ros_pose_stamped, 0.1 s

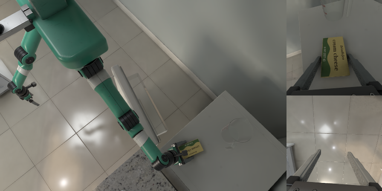R 398 -152 619, 0 0 -100, 0 100 0, 80. L -177 741 869, -70 18 -69, 26 97 0, 80. Base. Camera 71 681 2056, -19 -26 -95, -80 60 0
right_pose: {position: {x: 0.3984, y: -0.1520, z: 0.6189}, orientation: {x: 0.000, y: -1.000, z: 0.000, w: 0.000}}
right_gripper: {position: 0.0800}
left_pose: {position: {x: -0.1774, y: 0.7413, z: 0.8694}, orientation: {x: -0.118, y: -0.913, z: -0.051, w: 0.387}}
left_gripper: {position: 0.0796}
base: {forward: 0.0000, left: 0.0000, turn_left: 0.000}

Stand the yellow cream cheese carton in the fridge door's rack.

left_pose: {position: {x: -0.1773, y: 0.7413, z: 0.8694}, orientation: {x: -0.118, y: -0.913, z: -0.051, w: 0.387}}
left_gripper: {position: 0.0766}
base: {forward: -0.0002, left: -0.0002, turn_left: 0.000}
